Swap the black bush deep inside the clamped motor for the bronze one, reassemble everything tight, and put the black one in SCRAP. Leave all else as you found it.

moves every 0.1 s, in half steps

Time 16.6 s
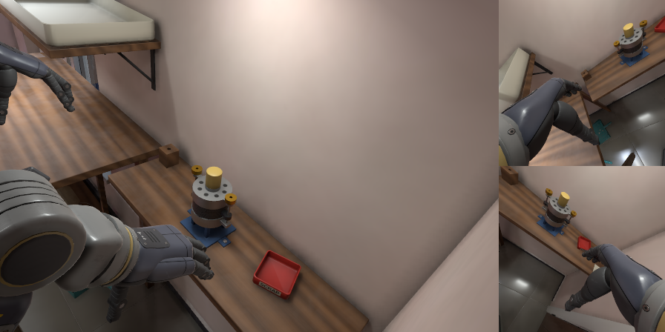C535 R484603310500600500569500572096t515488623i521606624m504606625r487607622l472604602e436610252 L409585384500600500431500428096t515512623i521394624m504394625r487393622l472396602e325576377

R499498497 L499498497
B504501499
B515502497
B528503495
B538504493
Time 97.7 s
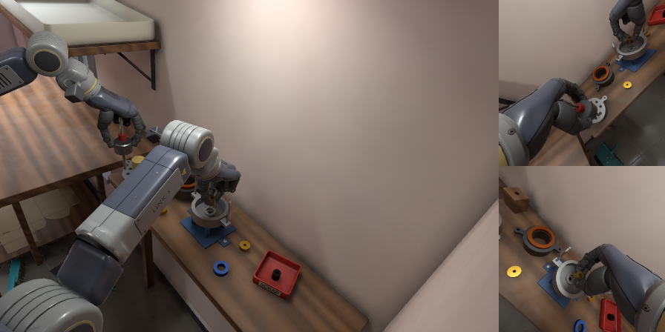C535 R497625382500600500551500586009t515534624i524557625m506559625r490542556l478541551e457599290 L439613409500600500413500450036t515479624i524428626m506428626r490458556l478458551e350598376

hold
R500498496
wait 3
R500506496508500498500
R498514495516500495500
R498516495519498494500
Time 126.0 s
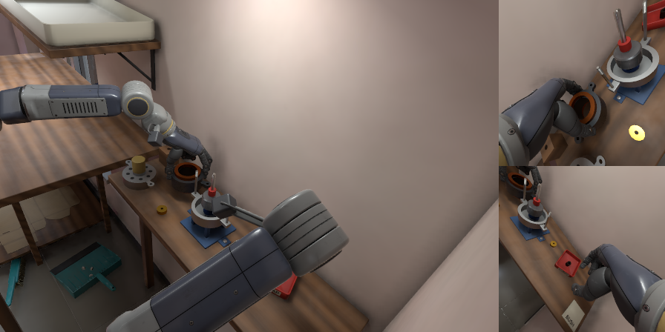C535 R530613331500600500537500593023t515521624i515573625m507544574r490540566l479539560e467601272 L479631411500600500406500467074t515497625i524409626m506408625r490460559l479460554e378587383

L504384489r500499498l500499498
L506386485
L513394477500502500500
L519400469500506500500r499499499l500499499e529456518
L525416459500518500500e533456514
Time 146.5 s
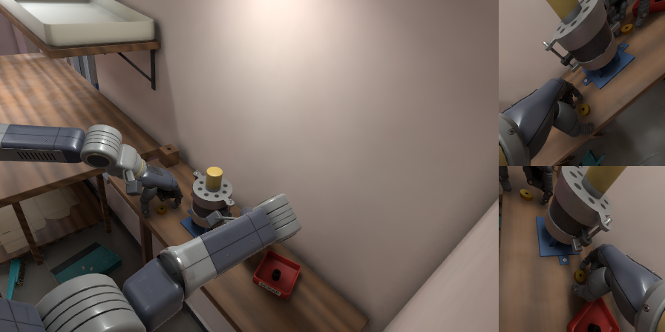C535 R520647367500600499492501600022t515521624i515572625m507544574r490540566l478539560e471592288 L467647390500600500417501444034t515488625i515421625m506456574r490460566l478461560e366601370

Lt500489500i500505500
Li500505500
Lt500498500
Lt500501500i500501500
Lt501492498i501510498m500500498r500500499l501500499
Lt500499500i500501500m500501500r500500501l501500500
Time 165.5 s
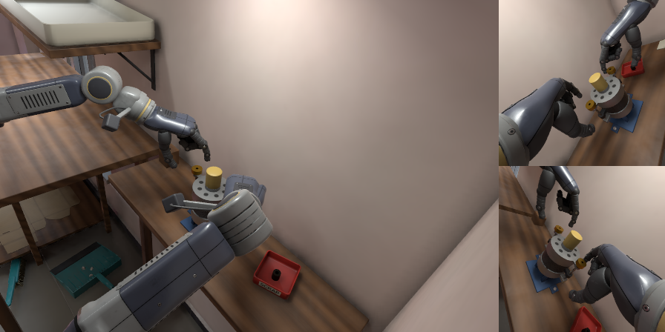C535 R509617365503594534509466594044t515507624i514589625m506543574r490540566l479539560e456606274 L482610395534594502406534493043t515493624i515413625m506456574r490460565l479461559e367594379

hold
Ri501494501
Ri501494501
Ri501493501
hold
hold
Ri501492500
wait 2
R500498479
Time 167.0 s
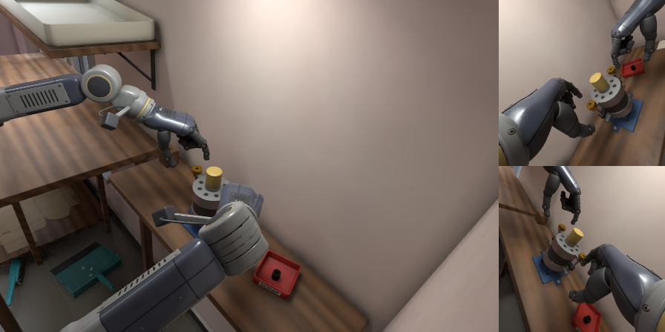C535 R507617357503594534509465593039t515507624i515579625m506543574r490540566l479539560e452609270 L481609395534594502406534493043t515493624i515414625m506456574r490460565l479461559e367594379

R471500523i500505500
R486500533i499507500
R505500532i499506500
R520498525
R532496508i499504500
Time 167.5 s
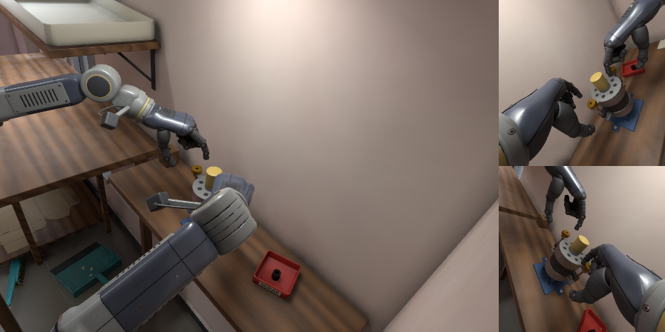C535 R505617365503594534508466594042t515507624i516585625m506543574r490540566l479539560e454607273 L481610396534594502406534493043t515493624i515414625m506456574r490460565l479461559e367594379

R534498492i499502500
R528498474
R514498462
R495498459i499494500
R479498463i500489501
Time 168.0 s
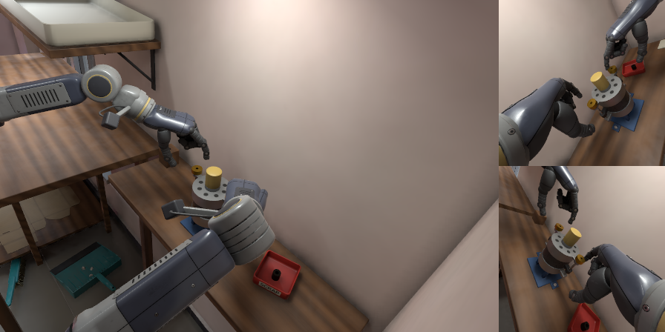C535 R510617361503594534509466593047t515507624i512596624m506543574r490540566l479539560e455607271 L482610396534594502406534493043t515493624i515414625m506456574r490460565l479461559e367594379

R463498480i503487502
R453500499i504487501
R452502521i504488501
R455504537i505490501
R458508534
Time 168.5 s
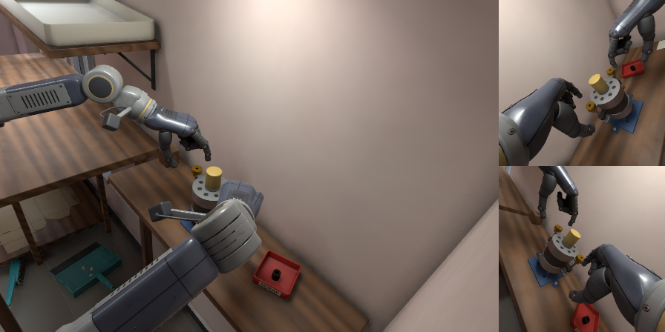C535 R508616358506593536514464592040t515507624i513581625m506543574r490540566l479539560e452609270 L482610395534594503406534493043t515493624i515414625m506456574r490460565l479461559e367594379

R458512527i504501501
R453514531i504506501
R447512539i505509501
R447492539i505514501
R456474535i505521501
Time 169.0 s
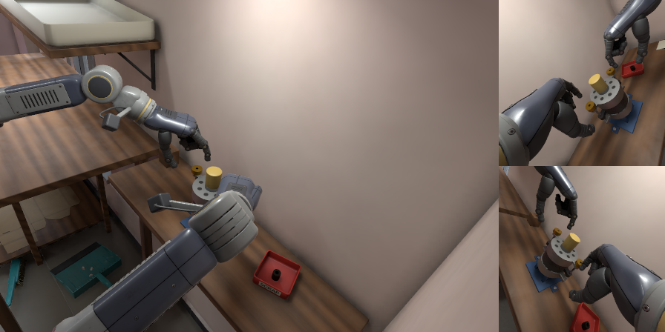C535 R504614363504593536512464593033t515507624i517567624m506543574r490540566l479539560e452608272 L482609395534594503406534493043t515493624i515414625m506456574r490460566l479461559e367594379

R515470522i503526501
R560480503i498505499
R553492490i496498500
R522496489
hold
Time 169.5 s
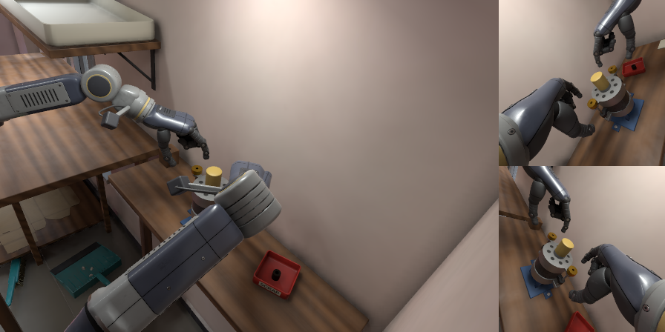C535 R511610366503594534509466594043t515507624i516587625m506543574r490540566l479539560e460604276 L482610396534594502406534493043t515493624i515414625m506456574r490460566l479461559e367594379

hold
hold
R496500503 L497500501
R499502502
R499502502
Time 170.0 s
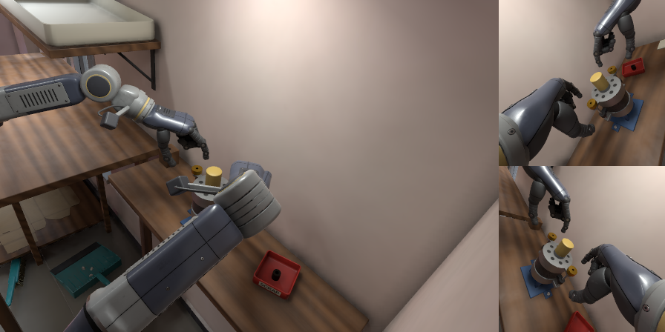C535 R511610366503594534509466594043t515507624i515587625m506543574r490540566l479539560e460604276 L481610396534594502406534493043t515493624i515414625m506456574r490460565l479461559e367594379

hold
hold
hold
R496496503492486498500t500507500i500493500 L502498496497486505500t499493500i500508500
R493496508484472496500t500511500i500488500 L506498494495474509500t499489500i500512500
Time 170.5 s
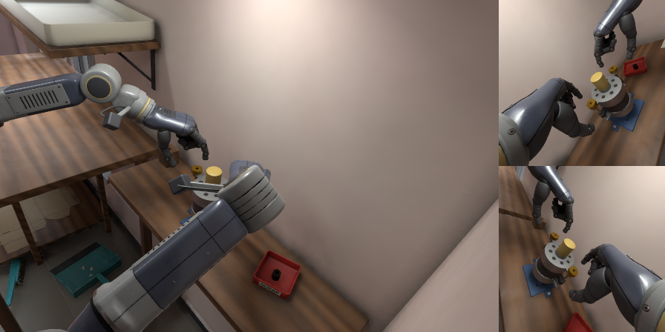C535 R510610367502595532505468595041t515509624i515585626m506543574r490540566l479539560e461603277 L481610396532595503406533489041t515492624i515415625m506456574r490460566l479461559e368594379

R494496511481466497500t500511500i500488500 L508498493494468511500t500489500i500512500
R492498510481466497500t500503500i500496500 L507500495494466511500t500491500i500505500
R492496510481468497500t502518497i502481496m500500498r500500498l500500498 L507496495494466511500t500498500i500503500e530490499
R492496510480468496500t500502500i500497500m500501500r499500500l500499500 L506496494494466511500t500498500e533486502
R490496510480466496500t500501500i500498500m500500501l500500501 L506498494494468511500t501498499i501505499
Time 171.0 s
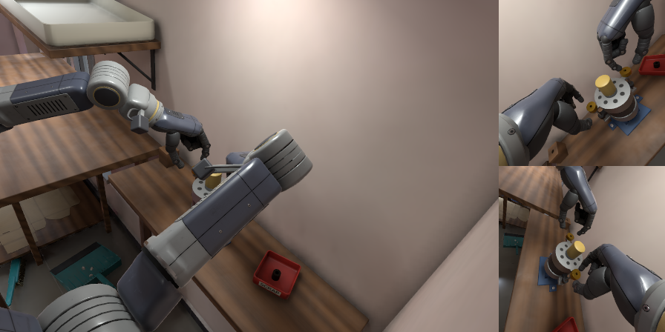C535 R509610370498599512471488595016t516525624i516567625m506544573r490540565l479539559e473592285 L483610394520598506413521456023t515480625i515427625m506456574r490460566l479461559e375593378

R490498510482466495500t499495501i498507501r500500501l500500501 L506498494492468510500t501488497i501514497m500500498r500499498l500499498
R492500510484470496500 L507498495494466511500t500496500i500503500m500500501r500500501l500499500
R493506508486476497500 L507498495494466511500t499502501i499495501r500500501l500500501
R495516504492486498500i500501500 L507498495494468511500
R496522500 L506498494494468511500
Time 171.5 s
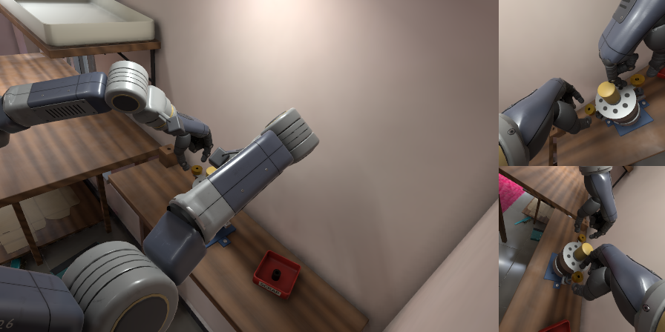C535 R507612372500600500451500587021t515522624i515572625m506543575r490540566l479539560e478582293 L485610394510599504427510432019t515477624i515429625m507456575r490460566l479461560e386589376

R496514498 L506498494494468511500t500502500i500499500
R496506498 L505498496494468511500
L504502497495472509500
Ri500501501 L503508499496478507500
Ri500502501 L501518498497488505500
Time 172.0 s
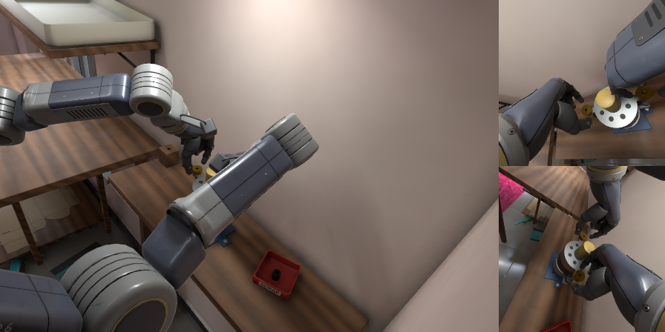C535 R508613371500600501451499587021t515521624i515572626m506543575r490540566l479539560e478582292 L487611393500600501449501414022t515479624i515428625m507456575r490460566l479461560e397584374

L498520499
L496514500
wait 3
Ri501500499 L498500499
Rt500504500i500494499 Lt500495500i500503500
Rt500505500i500494500 Li500504500
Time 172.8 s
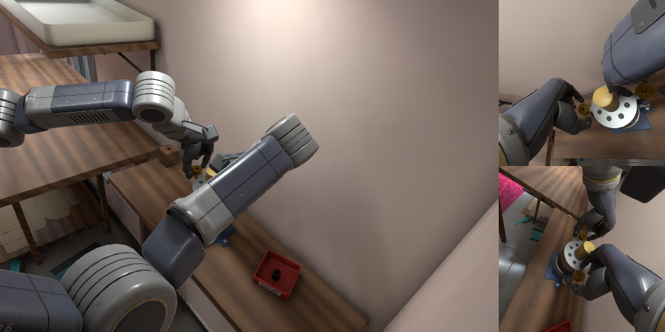C535 R508613371499600501451499587021t515521624i515572625m506543575r490540566l479539560e478582292 L487614393500600500449500414022t515479624i515428625m507456575r490460566l479461560e397584373

Rt500505500i500496500 Lt500495500i500504500
Rt500504500i500495500 Lt500496500i500504500
Rt500504500i500495500 Lt500496500i500504500
Rt500504500i500495500 Lt500496500i500504500
Rt500501500i500499500 Lt500498500i500499500
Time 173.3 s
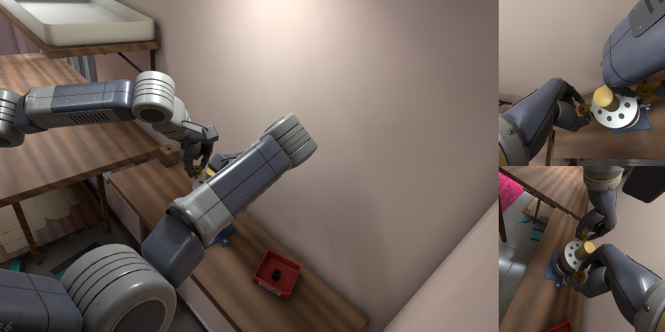C535 R507614371500600500451500587011t515528625i515565626m506543575r490540566l479539560e478582292 L487614393500600500449500414012t515472625i515433626m507456575r490460566l479461560e397584373

Rt500506498i501494498m500500499r500500499l500500499 Lt501496499i501505499m500500499l500500499
Rt501511497i502489497m500500497r500500497l501500497 Lt501490497i501511497m500500497r500500497l500500498
Rt501514496i502486496 Lt501486496i502515496l501500497
R498498499500506500500m500500497r500500497l501501497 L498498499500506500500t501487496m500500497r500500497
R498498499500542500500t501515496i502486496m500500497r500500497l501500497 L498498499500542500500t501486496i502514496m500500497r500500497l501499497e473504520
R498500499498582499500m500500497l501500498 L498498499498584499500m500500497r500500497
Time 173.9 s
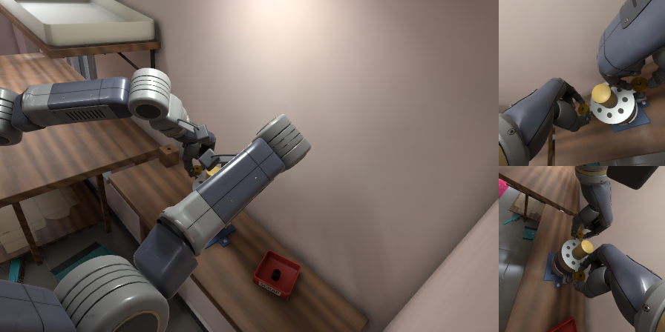C535 R507614371500600500471500596009t513529624i516563625m506544570r490540561l479539555e476585291 L487614392499600500432500427009t516470624i515435625m507456570r490460562l479461556e394585375

R499498497498602499500m500500497r500500497l500500498 L496498498498602499500t500486496m500500497r500500497l500500498
R501498498500606500500 L498498499500604500500m500500497r500500497l500500498
R503500499501604498500t509514496m500500497r500501497l500500498 L499498497500604500500
R502498496501602498500t513514497m500500497l500501498 L499498497499602497500t496488496m500500497r500499498l500499498
R506498494500602500500 L499498497498602499500
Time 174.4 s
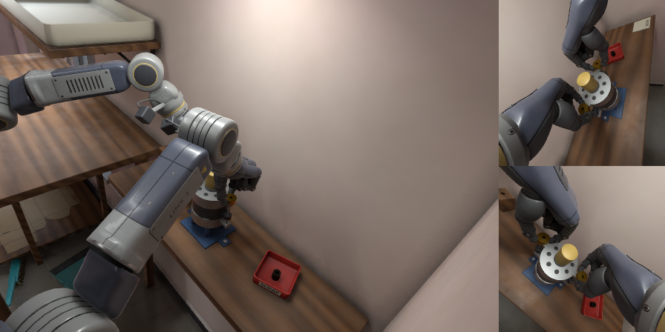C535 R506614372500600500553500585008t512530624i517561625m506544566r490541558l479540553e464597287 L486614393499600500400499504008t519469624i515435625m507456566r491460558l479460553e388582382

R509498491498602499500m500500497r499501499l500501499 L500498496498598499500t494489497m500500497r499499498
R511498488498572499500t499510497i501487496m500501498l500501499 L499496493498568499500m500499498l500499499
Rm500501498r500501499 L499496493
R508498482498508499500r500501499l500501499 L500496491500506500500t493489497i503515496r500498499l500499499
Ri500490496
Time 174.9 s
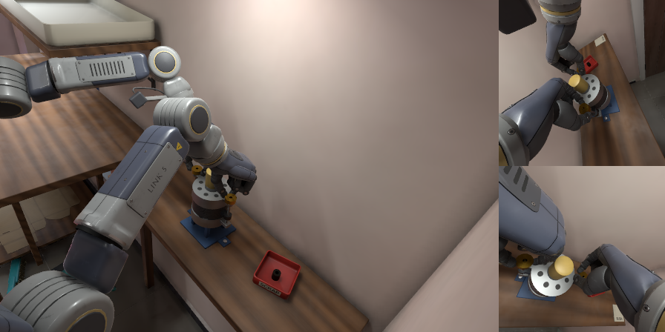C535 R506614374500600502587499550000t520539622i518558625m506545563r490542556l478542551e460597292 L487614393500600500413500550009t519469624i515435625m507455563r490458556l478458551e394575383

Rr500501499 L499496493500502500500
hold
Rt497505498i500491496 Lt494489496i502512496
Rt499502499i500496499 Lt497496499i501505499
Rt500499500i501500500 Lt500501500i500499500
R510498482t500498500i500501500 Lt500502500i500498500
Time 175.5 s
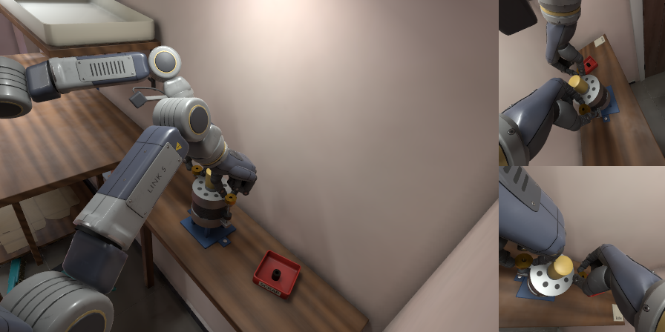C535 R507613373501600502587499550000t522538622i518561626m506545563r490543556l478542551e460597291 L487614393500600499414500551011t519471625i515434625m507455563r490457556l478458551e394575383

R509498484t499497500i500502500 Lt500503500i500497500
Rt497496500i499502499 Lt500503500i500496500
Rt494488501i499509499m500499504r500499502l500499503 Lt498506500i500492500m500501504r500501504l500501503
Rt491484502i498510500m500498507r500498506 Li500491500m500502507
R503502490497498501500t490484502i498509500m500499508r500499505l501498506 L501500494502498501500t497504500i500491500m500502507r500503504l501502506
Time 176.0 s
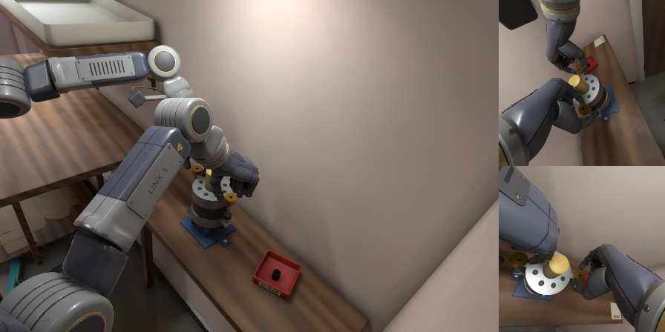C535 R508613371501600501587499549019t517524624i516572625m506543568r490541560l478541554e460597291 L486614393500600499414501551019t517478625i515431625m507457568r490458559l478459554e394575383

R500504496497466501500t495493501i499503500m500500506r500499503l500499503e516502484 L502500492502466501500i500491500m499500506r500501505
R499504497499426502500t499500500i499499500m500501504r500500502l500500503 L505500491502428501500i500491500m499499504r500501505l500500503
R499500497499404502500t501503500i500498500m500500503r500500502l500500502 L504502493500406500500r500499503l500500502e469552478
R499498497502398501500t501502500r500500502 L499498497500400500500i499500500m500500502r500500502e483544472
R498498499502396501500r500500502 L497498501500398500500i500505501r500500502
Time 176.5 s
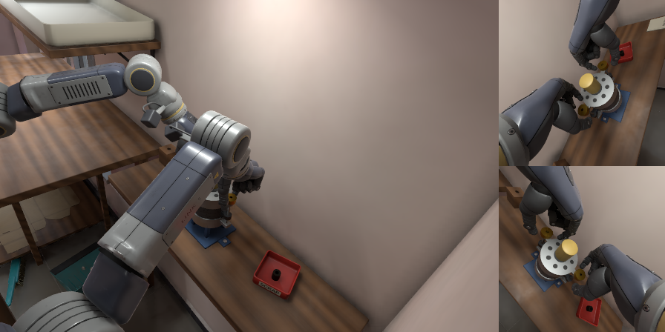C535 R508614371500600500533500595021t515521624i515573625m506543574r490541563l478540558e466596286 L487614392500600500402500481024t515479625i515423625m506456574r490460565l478460559e387585380

R498496499502396501500r500500502l501500501 L497498501502396501500i500505500l500500501
R497496501502394501500r500500502 L498498499502394501500i500504500
R498498499502394501500 L498500499500394500500
R497496496502422501500l500499501 L498498499502422501500
R496494498502464501500 L498498499502464501500
